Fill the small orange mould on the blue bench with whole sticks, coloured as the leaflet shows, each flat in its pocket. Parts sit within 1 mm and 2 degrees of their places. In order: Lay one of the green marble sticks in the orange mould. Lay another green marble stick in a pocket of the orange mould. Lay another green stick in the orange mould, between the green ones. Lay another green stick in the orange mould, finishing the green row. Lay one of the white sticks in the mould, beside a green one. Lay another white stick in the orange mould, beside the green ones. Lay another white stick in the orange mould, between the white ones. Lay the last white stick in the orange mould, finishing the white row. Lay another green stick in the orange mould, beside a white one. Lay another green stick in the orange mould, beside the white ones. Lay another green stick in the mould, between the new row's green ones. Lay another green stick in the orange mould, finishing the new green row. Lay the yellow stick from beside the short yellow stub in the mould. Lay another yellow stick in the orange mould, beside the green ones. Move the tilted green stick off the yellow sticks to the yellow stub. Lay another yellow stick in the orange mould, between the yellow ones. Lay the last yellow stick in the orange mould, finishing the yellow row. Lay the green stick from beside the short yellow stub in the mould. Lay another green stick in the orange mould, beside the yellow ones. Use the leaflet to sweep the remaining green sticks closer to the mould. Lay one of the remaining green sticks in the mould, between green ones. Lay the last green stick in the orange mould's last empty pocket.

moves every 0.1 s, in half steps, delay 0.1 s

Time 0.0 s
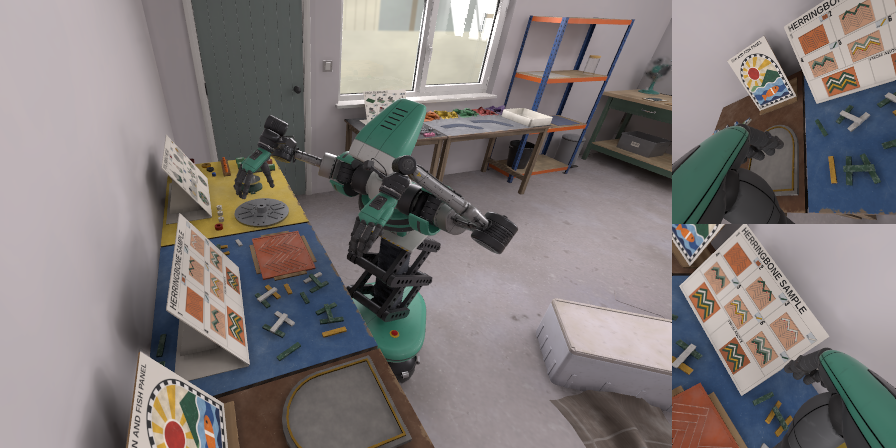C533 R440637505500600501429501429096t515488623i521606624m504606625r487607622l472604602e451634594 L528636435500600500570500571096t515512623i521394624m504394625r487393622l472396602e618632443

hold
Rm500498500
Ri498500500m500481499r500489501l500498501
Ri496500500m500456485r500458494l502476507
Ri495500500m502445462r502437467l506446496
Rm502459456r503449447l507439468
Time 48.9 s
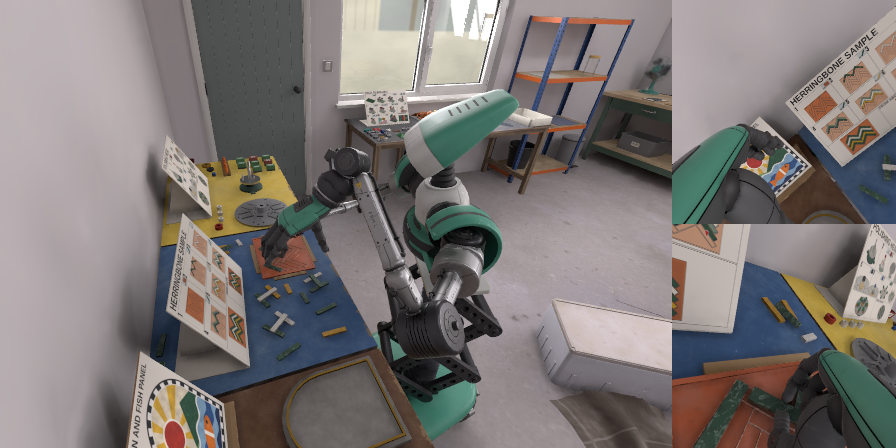C533 R449708504485599493409490541004t518533607i518559608m507545563r490542556l478542551e539673558 L486609387500600500598500521096t515512623i521394624m504394625r487393622l472396602e548622348

R497506499
R501504497498500501500
R503504494496500500500
R502502495494500501500
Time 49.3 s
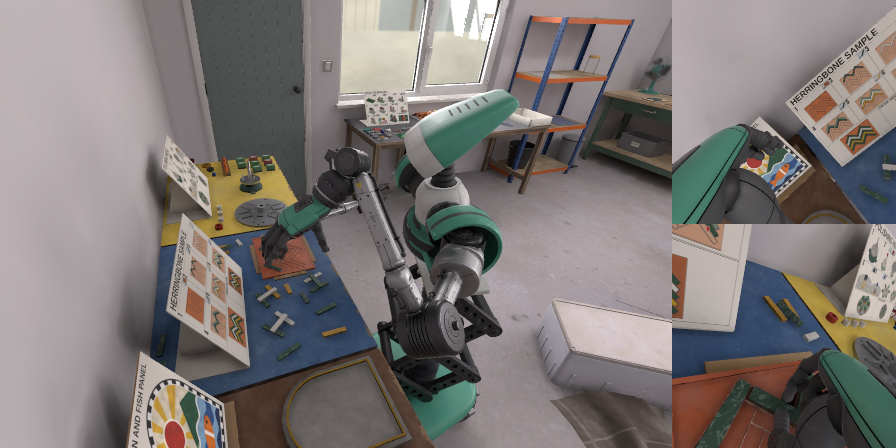C533 R449709503485599492409490541004t518533607i518559608m507545563r490542556l478542551e539673557 L486609387500600500598500521096t515512623i521394624m504394625r487393622l472396602e548622348

hold
hold
hold
Rt500503498i501497499
Rt500499500i500499500
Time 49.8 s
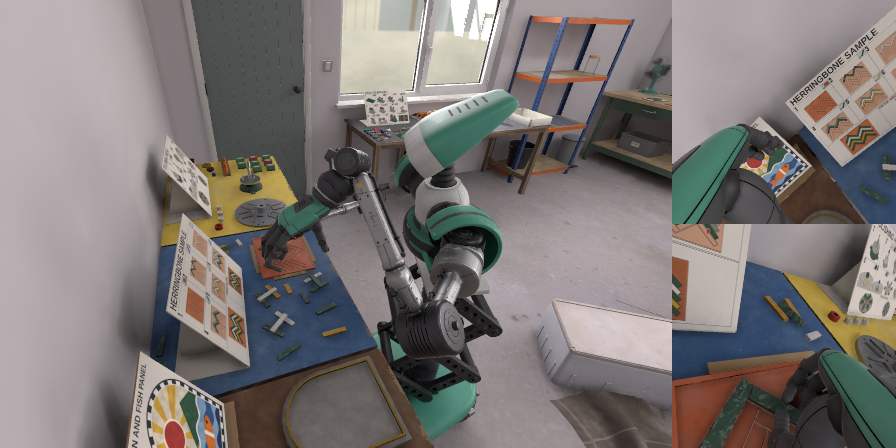C533 R449709502485598489409490541004t518533607i518559608m507545563r490542556l478542551e540674558 L486609387500600500598500521096t515512623i521394624m504394625r487393622l472396602e548622348

Ri500501500
Rt500498500i500502499
Rt500497500i500503500
Rt500496500i499506500m500499502r500499502l500499501
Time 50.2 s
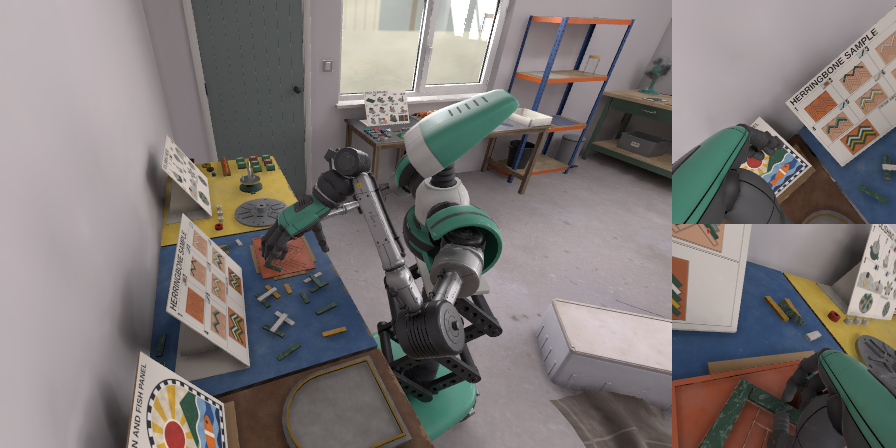C533 R449709502485598490409490541006t518531607i518560607m507545563r490542556l478542551e540674558 L486609387500600500598500521096t515512623i521394624m504394625r487393622l472396602e548622348

Rt500498500m500499506r500500504l501498503
Rm500499508r500499503l501498505
Rm500499507r500499506l500499503
Rm500500505
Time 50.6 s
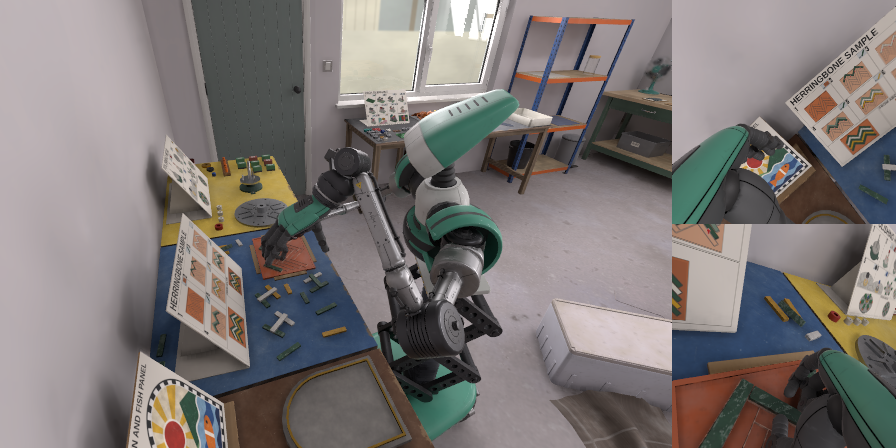C533 R449709502485598490409490541010t518529607i517565608m507543568r490541560l479540554e540674558 L486609387500600500598500521096t515512623i521394624m504394625r487393622l472396602e548622348

Rm500500503r500499504l500500502
Rr500500502
Rm500500501r500500502
R504488498500498500500l500500502
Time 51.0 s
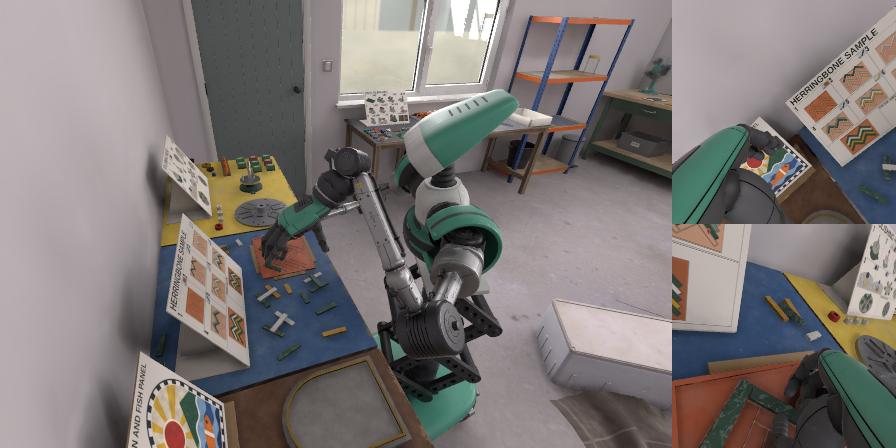C533 R449709502485598490409490541010t518529607i517565608m507543573r490540565l478539557e540674558 L486609387500600500598500521096t515512623i521394624m504394625r487393622l472396602e548622348

R507466496500494500500
R522454490499482498500
R544460480498462496500l501500501e516478541
R562474471495448496500e527478554
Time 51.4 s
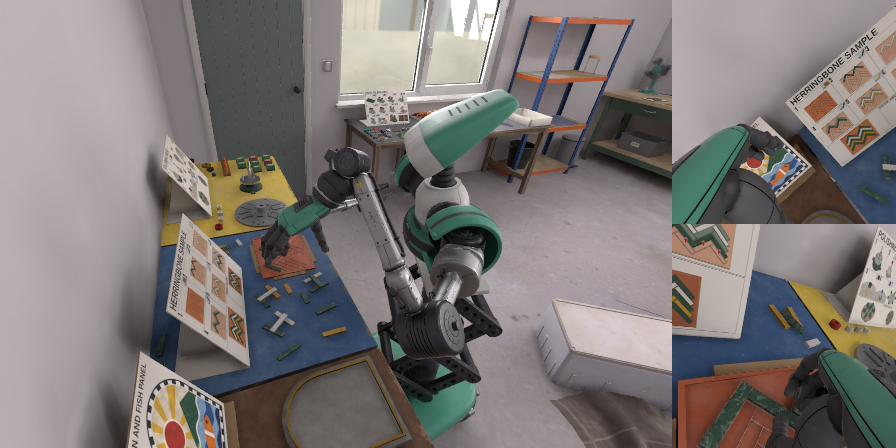C533 R454702500487598487404492528010t518529607i517565608m507543574r490540566l478539559e541671562 L486609387500600501598500521096t515512623i521394624m504394625r487393622l472396602e549622348

R569484467495442496500e531478552
R570494466497440495500
R569498467496440493500
R568500465498440492500
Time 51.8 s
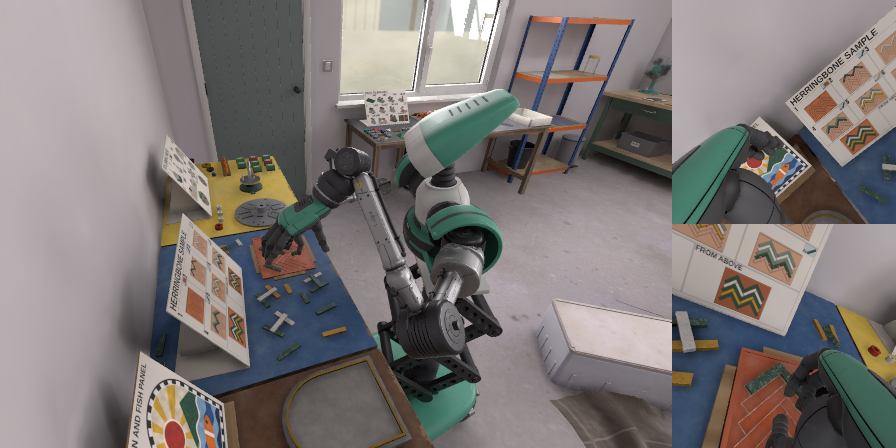C533 R468700493497598482401495488010t518529607i517565608m507543574r490540566l479539559e547667571 L486609387500600500598500521096t515512623i521394624m504394625r487393622l472396602e549622348

R568500465498440492500
R562500468499444494500
R554502473499454494500
R539506479500466496500
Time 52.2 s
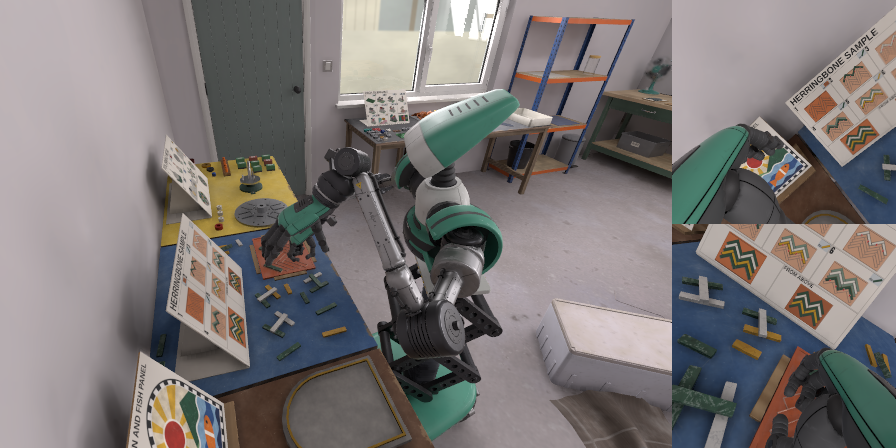C533 R480700487507598482411498454010t518529607i517565608m507543574r490540566l479539559e548664575 L486609387500600500598500521096t515512623i521394624m504394625r487393622l472396602e549622348

R525512487498478496500
R512512493498488496500
hold
hold
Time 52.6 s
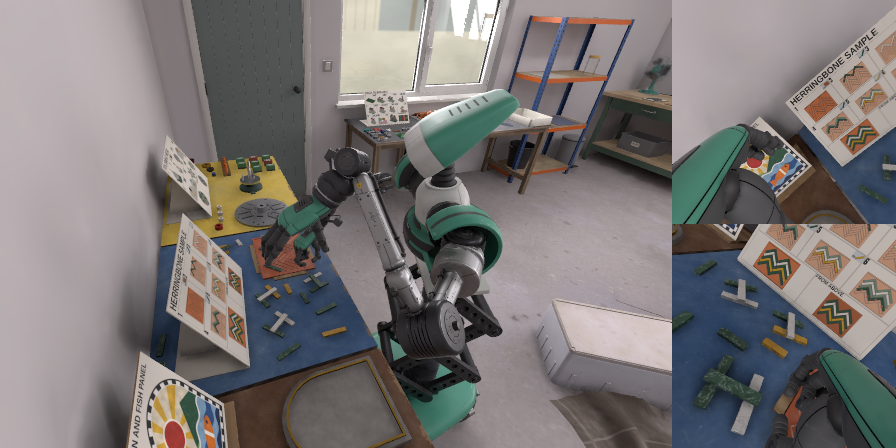C533 R485702485512598483418500442010t518529607i517565608m507543574r490540566l479539559e549664575 L486609387500600500598500521096t515512623i521394624m504394625r487393622l472396602e549622348

hold
R512506473
R526514447
R532522437
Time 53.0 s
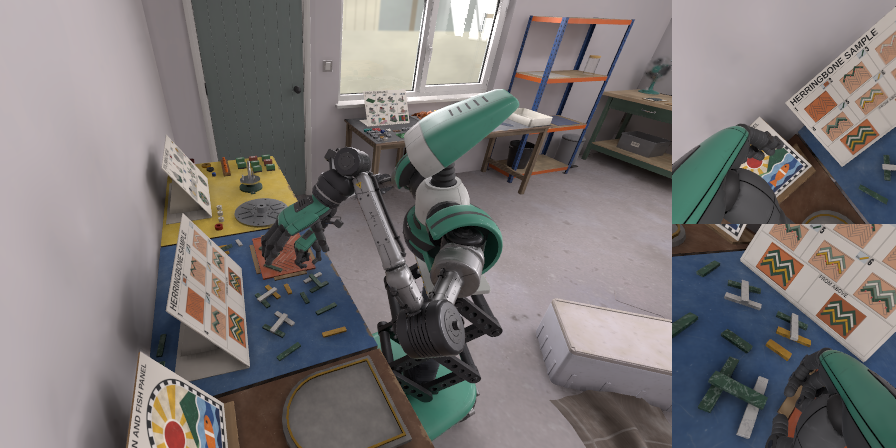C533 R487703482513598483418500442010t518529607i517565608m507543574r490540566l479539559e548665574 L486609387500600500598500521096t515512623i521394624m504394625r487393622l472396602e549622348

R527522444501500502500
R518522463
R510520481
R503516494
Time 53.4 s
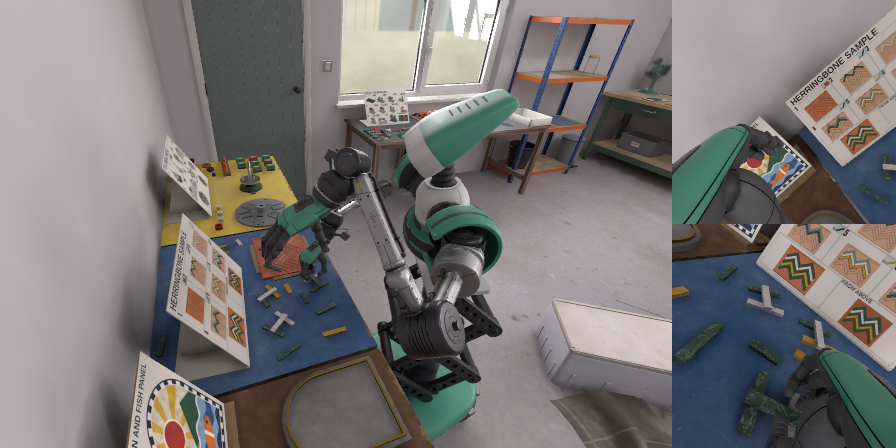C533 R491708472512598483418500442010t518529607i517565608m507543574r490540566l479539559e547671568 L486609387500600500598500521096t515512623i521394624m504394625r487393622l472396602e549622348

R502512499
hold
R500502500
hold
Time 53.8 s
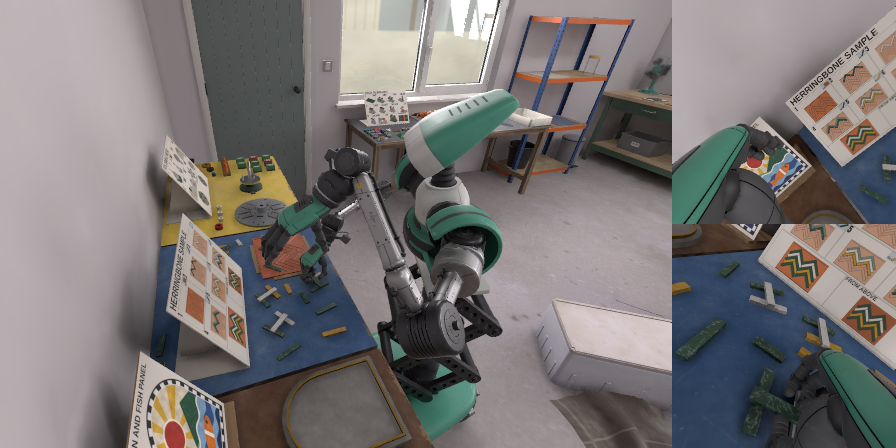C533 R491709471512598483418500442010t518529607i517565608m507543574r490540566l479539559e547672567 L486609387500600500598500521096t515512623i521394624m504394625r487393622l472396602e549622348

hold
R500498500t500503500i501497500
Rt500505500i501495500
hold
Ri500495500
Ri500495500
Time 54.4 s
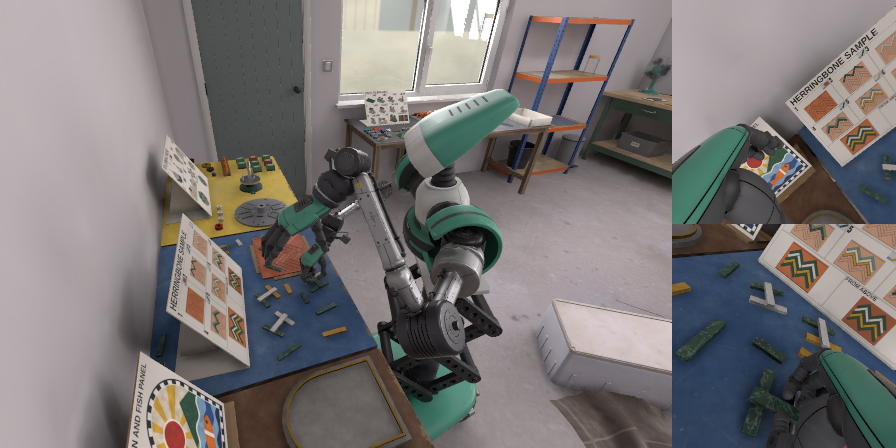C533 R491709471512598483418500442004t518533607i518561608m507543574r490540566l479539559e547672567 L486609387500600500598500521096t515512623i521394624m504394625r487393622l472396602e549622348

Rt500501500i501495500
Rt500499499i500499499
Rt500502497i500497497m500500498r500500498l500500498
Rt500504497i500496497m500500497r500500497
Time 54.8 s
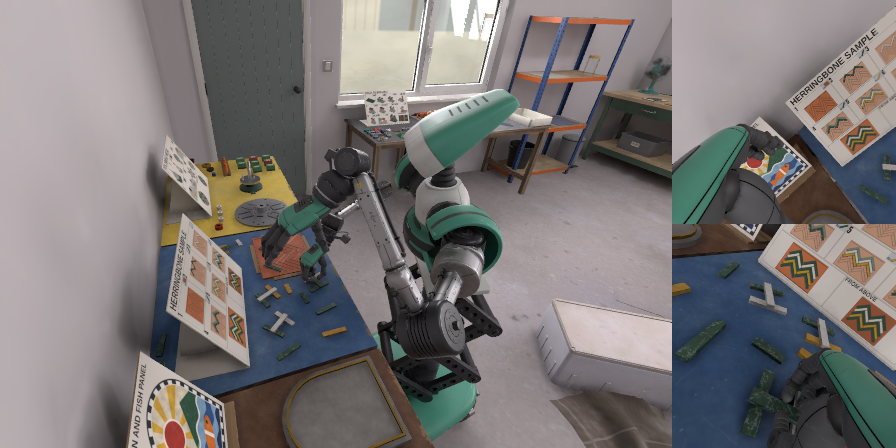C533 R491709471512598483418500442003t518532607i519558609m507543574r490540566l479539559e547672567 L486609387500600500598500521096t515512623i521394624m504394625r487393622l472396602e549622348

Rm500500497l501500497
R501498502t500505498i501494498m500500497r500500497
Rm500500497r500500497l501500498
Ri501494497m500500497r500500497l500500498
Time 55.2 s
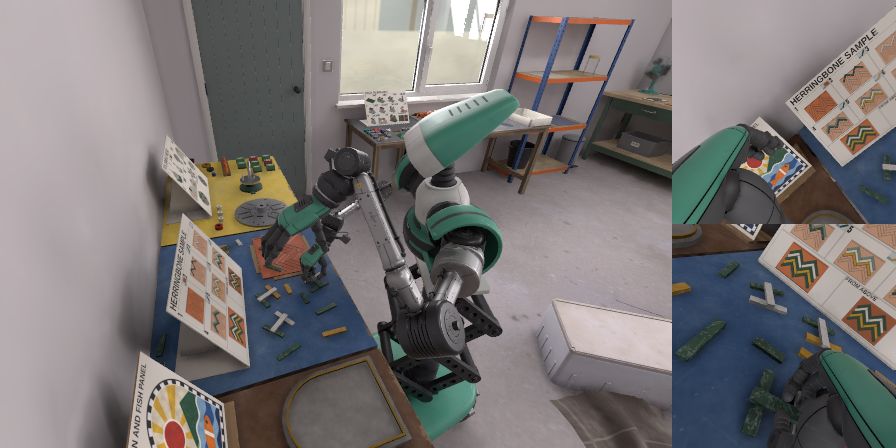C533 R491709471512598483418500442003t518533606i518559608m507543570r490540562l479539556e547672567 L486609387500600500598500521096t515512623i521394624m504394625r487393622l472396602e549622348

Rm500500497r500500497l500500498
hold
R500498500m500500497r500501497l500501498
R500492500
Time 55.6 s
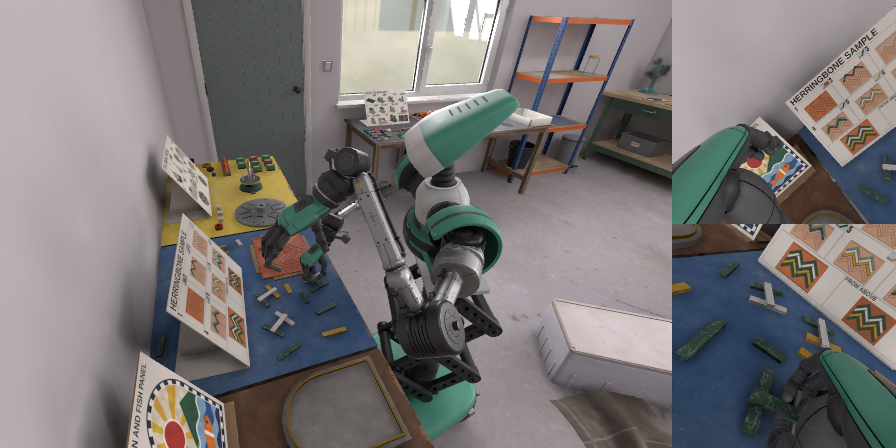C533 R491709471512598483418500442003t518533607i518558608m507543566r490540559l479540554e547672567 L486609387500600500598500521096t515512623i521394624m504394625r487393622l472396602e549622348

R500484500
R496468505500504500500m500501498r499501499l500501499
R486456517498510501500e491480512
R460458547500524504500
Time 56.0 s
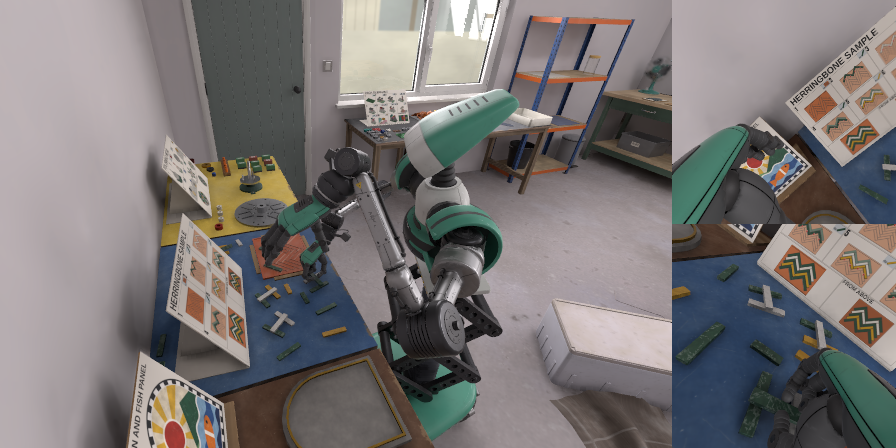C533 R491705472511598483417500444003t518533607i518558608m507544564r490541557l479541552e546670568 L486609387500600500598500521096t515512623i521394624m504394625r487393622l472396602e549622348

R436470579501540506500m500501499r500501499l500501499
R424482594499548507500
R420492596499550507500
R419498594502552508500
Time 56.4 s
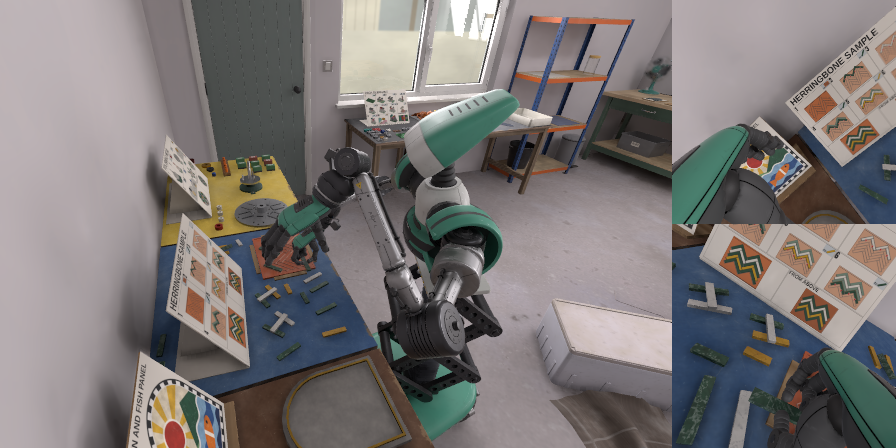C533 R479699485504598481406497465004t518533607i518558608m507545562r490542556l478542551e548666573 L486609387500600500598500521096t515512623i521394624m504394625r487393622l472396602e549622348

R419498594504552507500
R419498594504552507500
R419500594504552507500
R419502594506552506500
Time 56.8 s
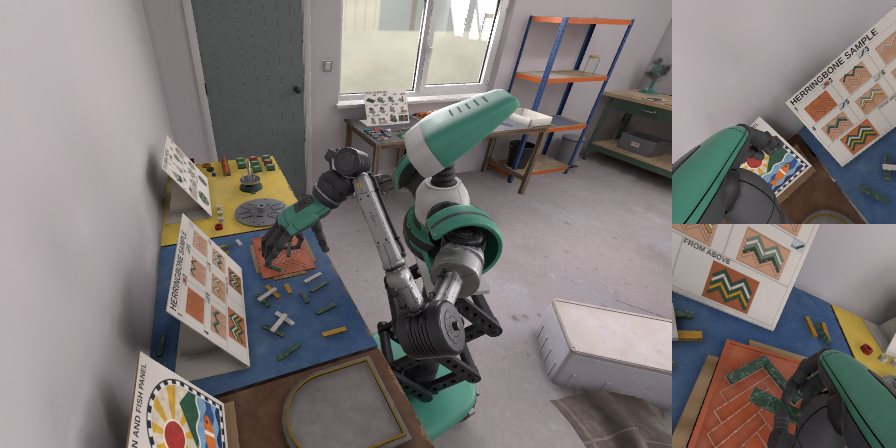C533 R462699505492598483400492500004t518533607i518558608m507545562r490542556l478542551e549666574 L486609387500600500598500521096t515512623i521394624m504394625r487393622l472396602e549622348

R422504591506550506500e474502482
R432510576506544506500e475502479
R448518558505534504500e480506479
R468526533504520503500e489508483
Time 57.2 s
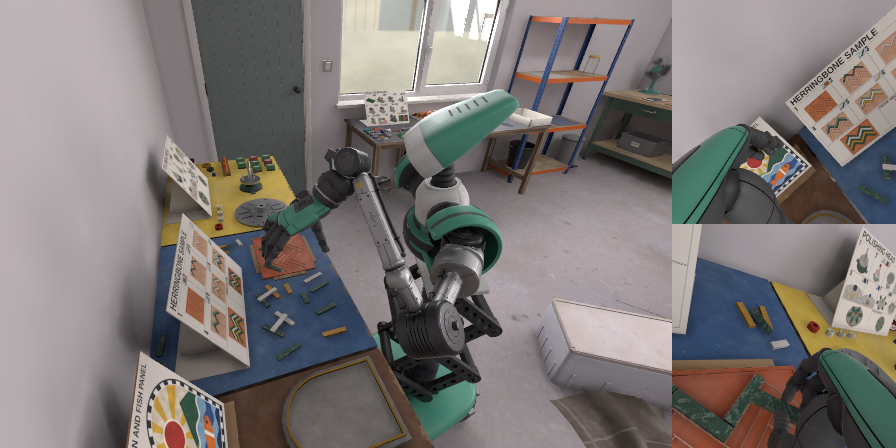C533 R446700523484598490407488534004t518533607i518558608m507545562r490542556l478542551e545666571 L486609387500600500598500521096t515512623i521394624m504394625r487393622l472396602e548623348

R487530514504510503500
R496518502
hold
hold
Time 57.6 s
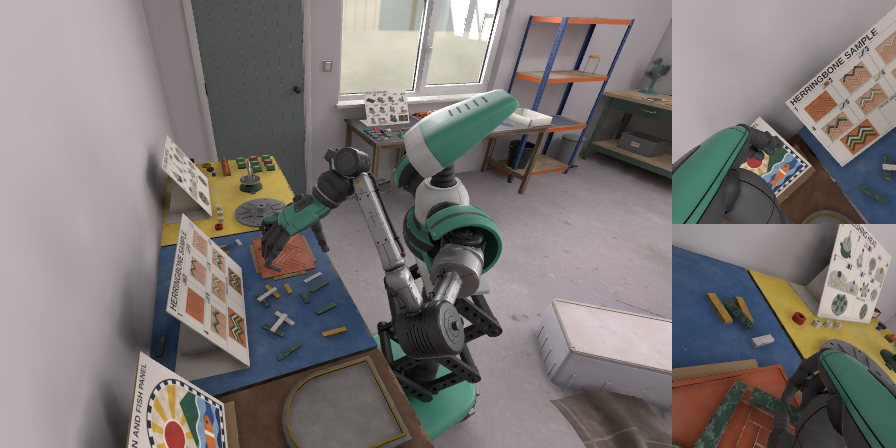C533 R442705528482598494411486543004t518533607i518558608m507545562r490542556l478542551e544668569 L486609387500600500598500521096t515512623i521394624m504394625r487393622l472396602e548623348

R502500499
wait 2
R496506500499500498500
R491512500500500496500
R490512503
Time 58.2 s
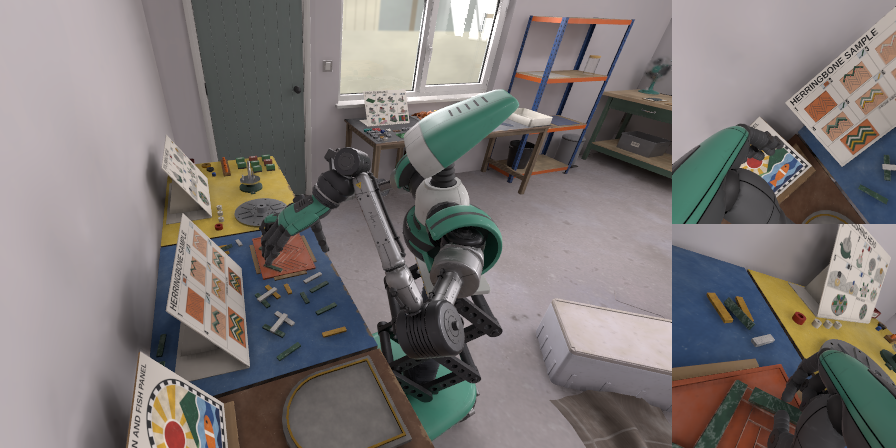C533 R442706528482598494411486543004t518533607i518558608m507545562r490542556l478542551e544668568 L486609387500600500598500521096t515512623i521394624m504394625r487393622l472396602e548622348

R493510504
R496508502
R496508500
R497506499498500501500
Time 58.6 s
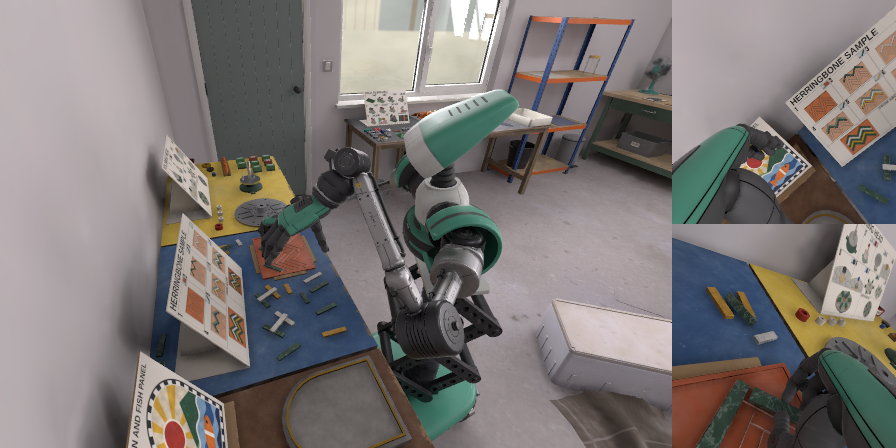C533 R440708529484598494410488543004t518533607i518558608m507545562r490542556l478542551e543668567 L486609387500600500598500521096t515512623i521394624m504394625r487393622l472396602e548623348

R500504496496498502500
R502502495496498502500
R502502495496500502500
R503502496496500502500
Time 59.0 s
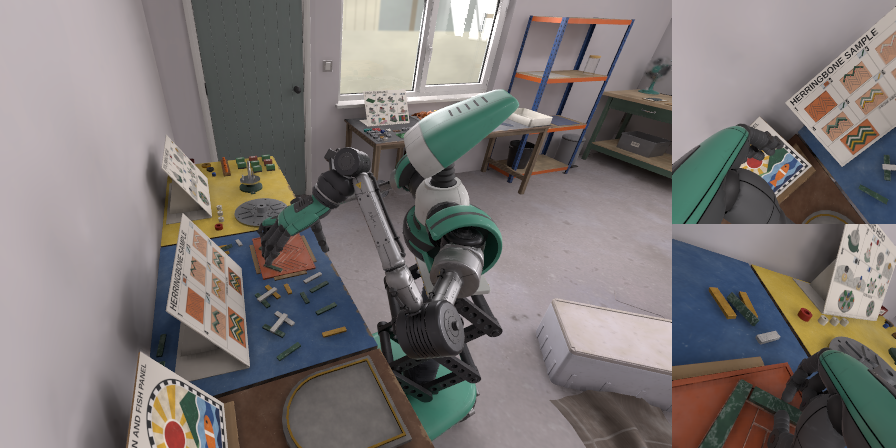C533 R440709528483598492410488542004t518533607i518558608m507545562r490542556l478542551e543669567 L486609387500600500598500521096t515512623i521394624m504394625r487393622l472396602e548623348

hold
hold
hold
Rt500503499i501497499
Rt500499500i500499500
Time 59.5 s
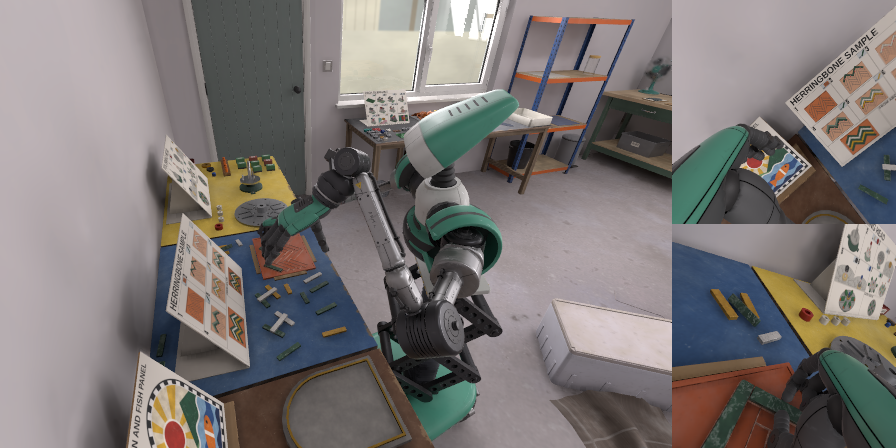C533 R440709527482598491410488542004t518533607i518559608m507545562r490542556l478542551e544669567 L486609387500600500598500521096t515512623i521394624m504394625r487393622l472396602e548623348

Ri500501500
Rt500498500i500502500
Rt500497500i500503500
R500498500t500496500i499503500
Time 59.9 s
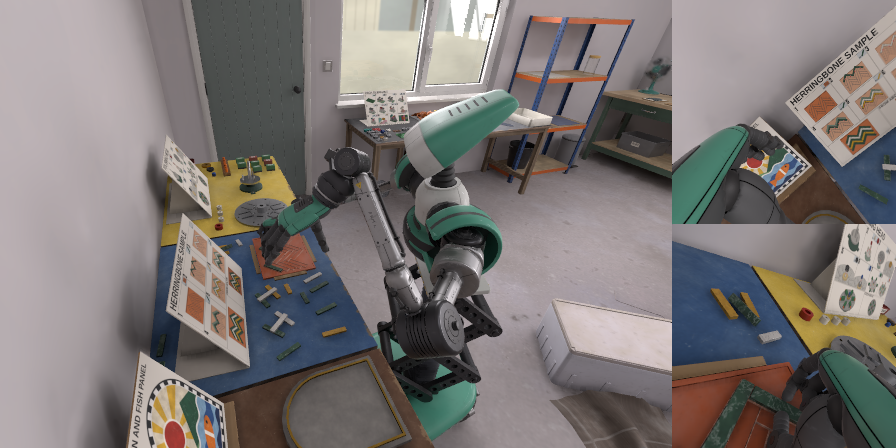C533 R440710527482598491410488542006t518532607i518560608m507545562r490542556l478542551e544669567 L486609387500600500598500521096t515512623i521394624m504394625r487393622l472396602e548623348

Ri499505499m500499505r500498503l500500502
Rt500499500m500499506r500498506l501498505
Rm500500506r500500505l501497505
Rm499500506r500500503l501498505
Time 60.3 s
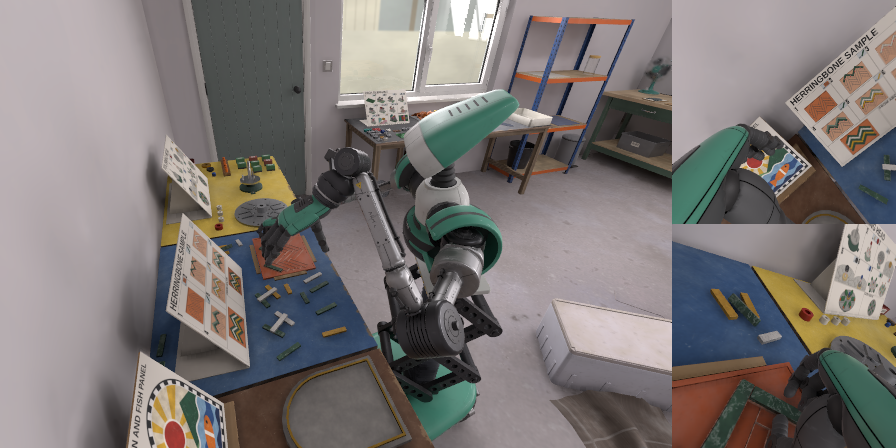C533 R440709527482598491410488542011t518529607i517565608m507544567r490540560l478541554e544669567 L486609387500600500598500521096t515512623i521394624m504394625r487393622l472396602e548623348

Rm499500505r500500502l500500503
Rm500499504r500500502l500500502
Rm500500502r500500502l500500502
Rm500500502r500500502
Rm500500501r500500502
R503488496
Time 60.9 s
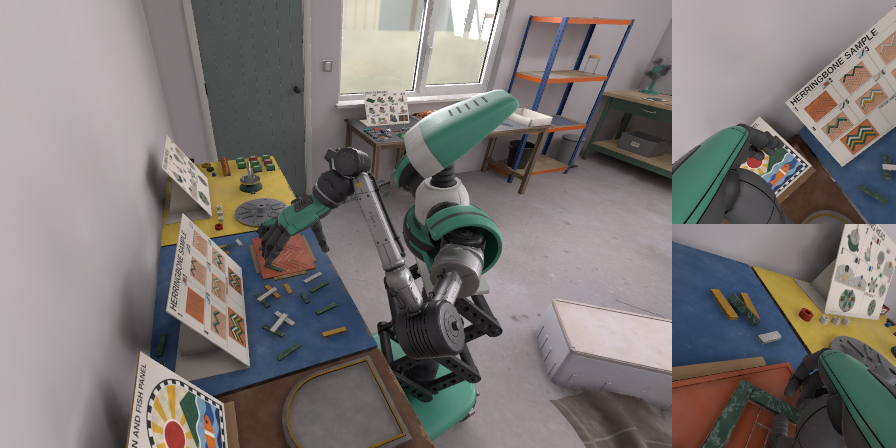C533 R440709527482598491410488542011t518529607i517566608m506544574r490540565l478540559e544669567 L486609387500600500598500521096t515512623i521394624m504394625r487393622l472396602e548623348

R504466491
R511454466499500498500
R525460429498500496500
R536474398496500497500e478510464
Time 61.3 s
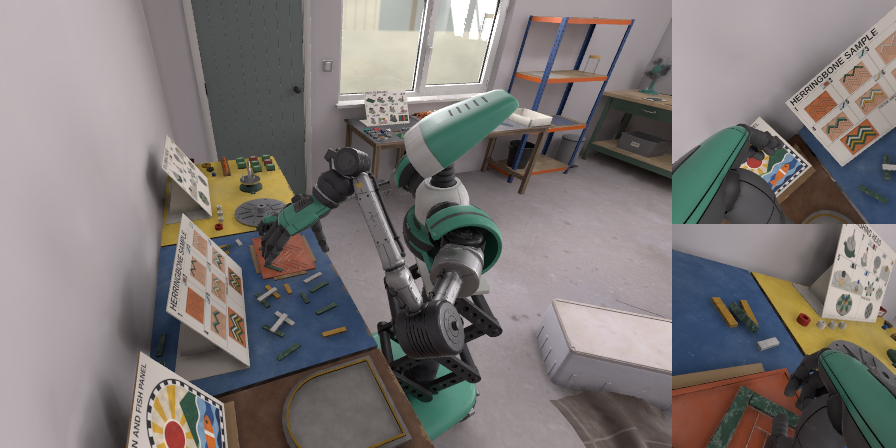C533 R441704525482598490410488542011t518529607i517566608m506543574r490540566l478540559e543668567 L486609387500600500598500521096t515512623i521394624m504394625r487393622l472396602e548622348

R541486388496500497500e476516456
R540492387498500496500e476518447
R540498387497500495500e476522440
R540496387495500496500e476518436
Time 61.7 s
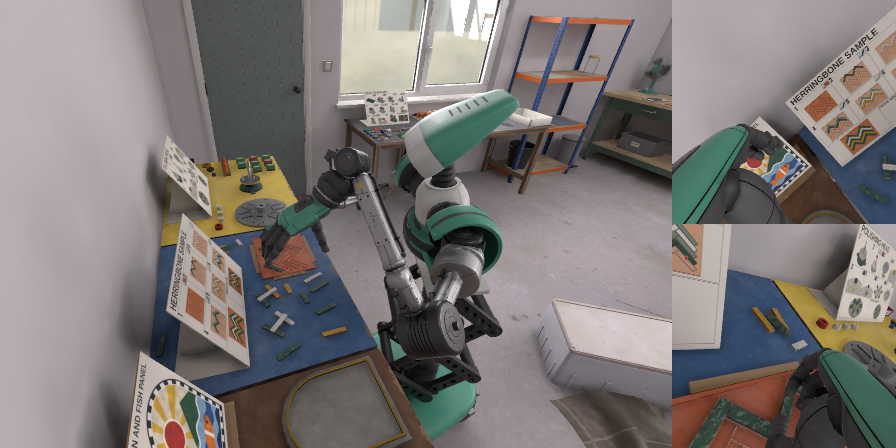C533 R450700500485598488410491543011t518529607i517566608m506543574r490540566l478540559e537672555 L486609387500600500598500521096t515512623i521394624m504394625r487393622l472396602e549622348

R543500387e479518432
R542498386496500497500e478516427
R540498387495500496500e480512422
R541498388e483508418
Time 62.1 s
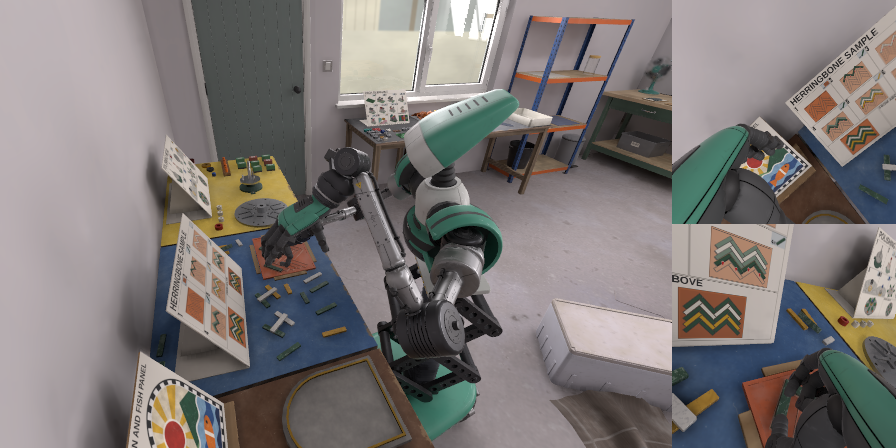C533 R459700476487598485410494543011t518529607i517566608m506543574r490540566l478540559e533676540 L486609387500600500598500521096t515512623i521394624m504394625r487393622l472396602e548622348

R541496388496500497500e486504416
R542498386496500497500e489502413
R542498386495500496500e492498411
R539500396
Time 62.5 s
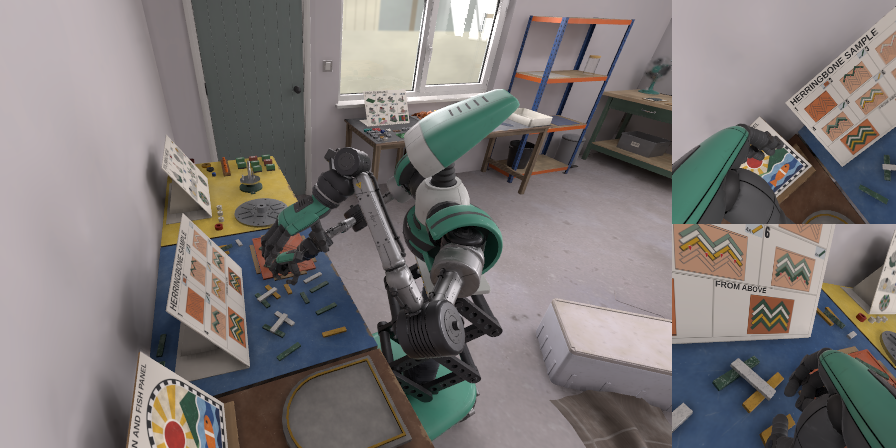C533 R466700456489598483410497544011t518529607i517566608m506543574r490540566l478540559e531676527 L486609387500600500598500521096t515512623i521394624m504394625r487393622l472396602e549622348

R531502415496500497500
R523506437e494486455
R515510460e487484477
R507510480e491490491
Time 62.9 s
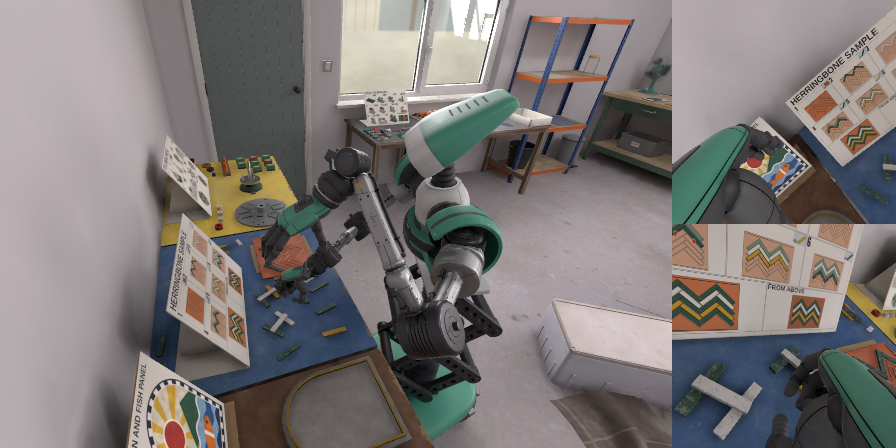C533 R473700437490598482410499544011t518529607i517566608m506543574r490540566l478540559e529674512 L486609387500600500598500521096t515512623i521394624m504394625r487393622l472396602e549622348

R503508494499500498500e496498497
hold
hold
hold
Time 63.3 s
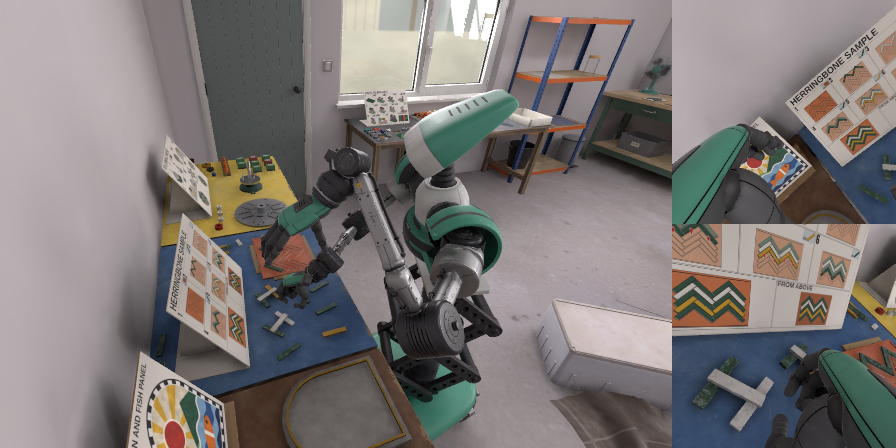C533 R474702435491598481410500544011t518529607i517566608m506543574r490540566l478540559e529674512 L486609387500600500598500521096t515512623i521394624m504394625r487393622l472396602e548623348

R484506479e486478483
R469514456e475456466
R462518448e471446456
R465522453e477452458
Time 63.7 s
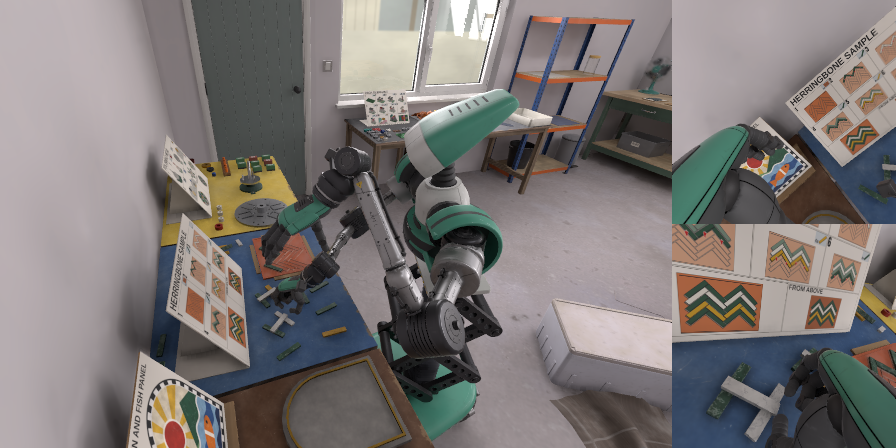C533 R469704428491598482410500544011t518529607i517566608m506543574r490540566l478540559e525667506 L486609387500600500598500521096t515512623i521394624m504394625r487393622l472396602e549622348

R476522470e486466471
R487518484e491482484
R495514496e495490496
R499512498e496494500
